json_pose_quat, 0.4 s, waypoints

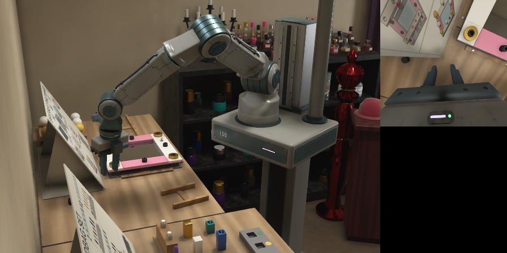R 595 -172 79, -1 -15 -99, -100 0 0, 34. Base. Camera 1373 959 760, -66 -65 -37, -70 71 0
{"arm": {"position": [0.595, -0.172, 0.079], "rotation": [0.054, 0.704, -0.707, 0.051], "gripper": 0.034}, "base": [0.000, 0.000, 0.000]}

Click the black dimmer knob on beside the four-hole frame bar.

{"arm": {"position": [0.730, -0.179, 0.059], "rotation": [0.093, 0.533, -0.839, 0.060]}}
